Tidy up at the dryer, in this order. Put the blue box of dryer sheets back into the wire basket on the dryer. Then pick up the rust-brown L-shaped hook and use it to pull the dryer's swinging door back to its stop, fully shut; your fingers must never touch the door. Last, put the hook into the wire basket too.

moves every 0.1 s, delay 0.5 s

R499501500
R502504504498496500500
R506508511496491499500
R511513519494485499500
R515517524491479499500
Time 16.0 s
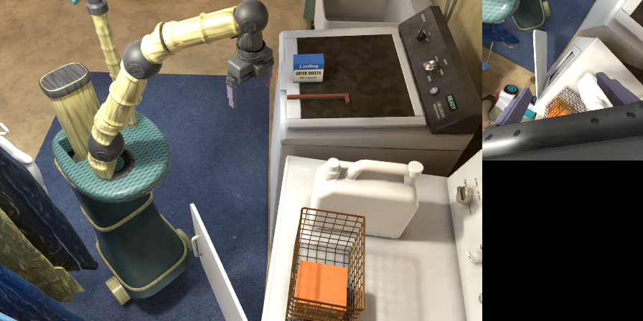C551 R506691464500600500574500567110e438671474

R518519527489476499500
R518518529489475499500
R516517529489475499500
R516516529489475500500
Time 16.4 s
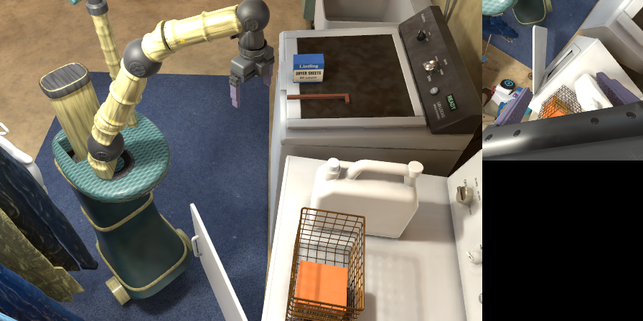C551 R508693467501600496567503574110e438671475

R516516529489475501500
R517516530489476501500
R515515530489476501500
R515515531488475501500
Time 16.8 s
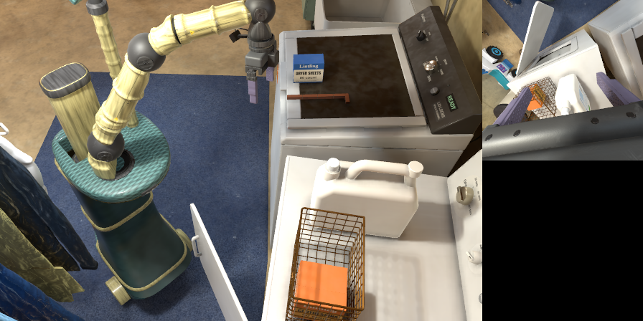C551 R516701479506598481537516592110e439672483

R515514531488476502500
R515514531488476502500
R515513531488476502500
R514513532488476502500
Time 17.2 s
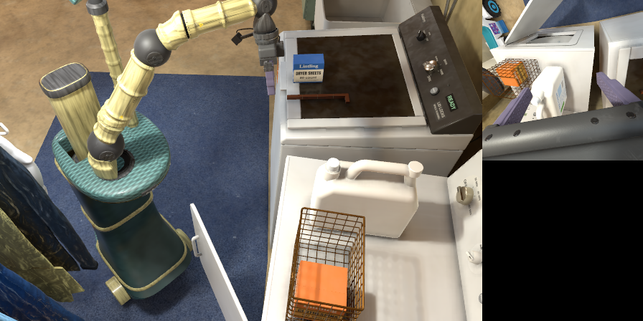C551 R523707492514594468500532595110e441674490

R514513533488476503500
R514513533487477503500
R513513533487477503500
R513513533487476503500
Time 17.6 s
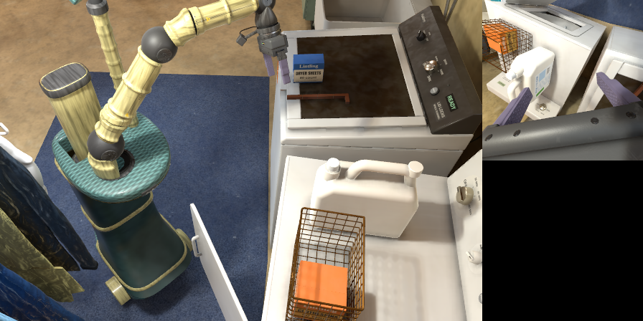C551 R530713506525587458465548580110e444678498

R513513533486477502500
R513513534486477502500
R512513535486477503500
R512513534486477503500
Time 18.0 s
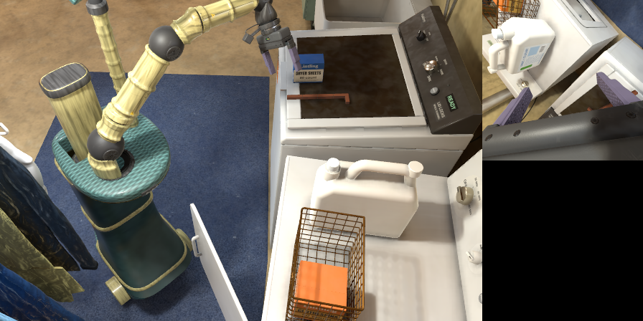C551 R536718520537580453438559552110e448683507

R511514534486477503500
R511514534486477503500
R511514535486477502500
R511514535485477502500
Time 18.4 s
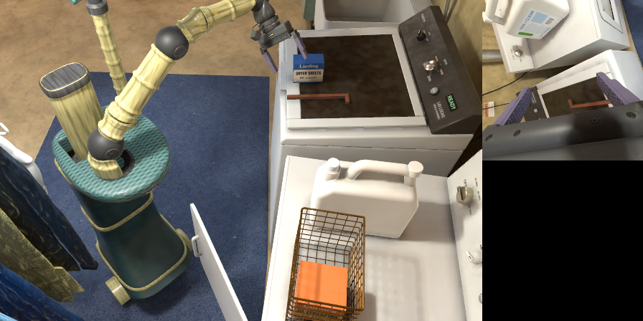C551 R542724535550572453423563513110e450689515

R510515535485478502500
R510516535486478502500
R509516534485477502500
R509516533485477502500
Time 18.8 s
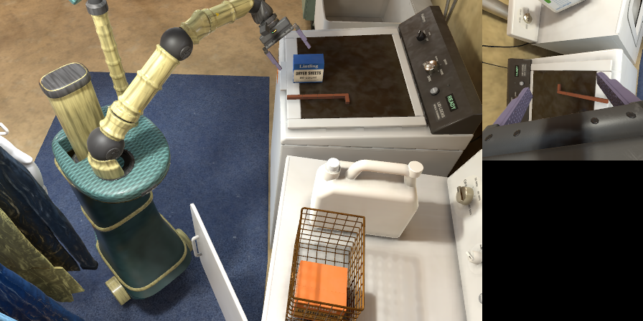C551 R547729551563565458422557472110e452695523

R508518534485478501500
R508519534485478501500
R508519533485478501500
R507520530486478501500
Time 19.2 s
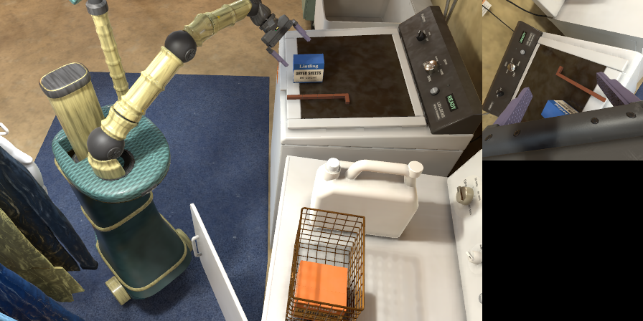C551 R552735566574559467436543436110e453703530

R505519527487481501500
R504516522489484500500
R503513517492487500500
R502510511495491500500
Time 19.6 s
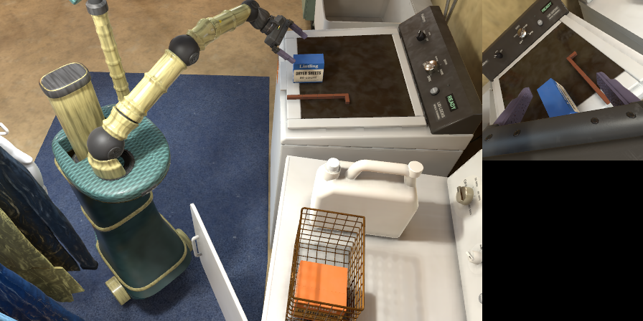C551 R556743581581555480462523410110e455710535

R502505506497495500500
hold
hold
hold
